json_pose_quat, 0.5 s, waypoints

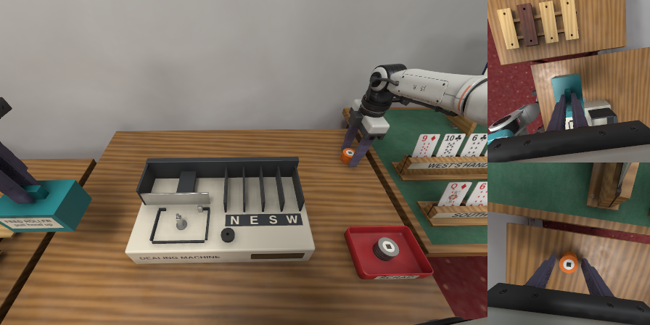R 582 -450 24, 0 0 -100, -99 17 0, 64. L 430 302 227, 0 0 -100, 99 -17 0, 13. Base. Head -11 47. Camera 148 -15 529, 67 -13 -73, -19 -98 0
{"right": {"position": [0.582, -0.450, 0.024], "rotation": [0.002, -0.644, 0.765, 0.001], "gripper": 0.064}, "left": {"position": [0.430, 0.302, 0.227], "rotation": [0.000, -0.765, -0.643, -0.002], "gripper": 0.013}, "base": [0.000, 0.000, 0.000], "head": [-0.190, 0.819]}

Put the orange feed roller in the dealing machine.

{"right": {"position": [0.581, -0.449, 0.020], "rotation": [-0.001, -0.644, 0.765, -0.002], "gripper": 0.035}, "left": {"rotation": [0.000, -0.765, -0.644, -0.002], "gripper": 0.000}, "head": [-0.192, 0.819]}
